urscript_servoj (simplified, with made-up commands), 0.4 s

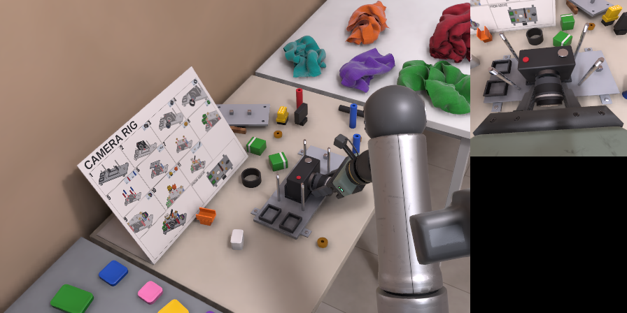R joints 55 41 -10 110 88 45 42, 418 -432 45, 71 0 -71, 1 -100 0, 49. Torso joints 485. Base. Camera -17 444 1063, 46 -57 -68, -83 -55 -10
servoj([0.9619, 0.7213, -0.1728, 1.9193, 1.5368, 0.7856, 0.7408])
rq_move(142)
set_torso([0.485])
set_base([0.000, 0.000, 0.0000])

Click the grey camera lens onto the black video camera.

servoj([0.9367, 0.7375, -0.1619, 1.8848, 1.5434, 0.7637, 0.7722])
rq_move(165)
set_base([0.000, 0.000, -0.0008])
